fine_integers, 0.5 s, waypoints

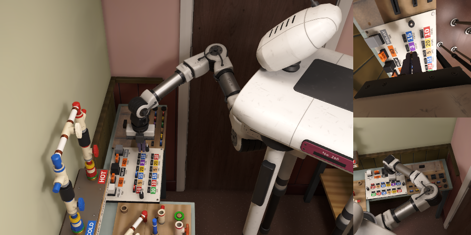R 651 89 92, 0 0 -100, -84 -55 0, 4. Base. Camera -33 845 1156, 42 -62 -66, -82 -57 1
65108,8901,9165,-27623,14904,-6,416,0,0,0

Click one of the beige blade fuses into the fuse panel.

60828,18623,5941,-27609,14914,51,16,4,9,3
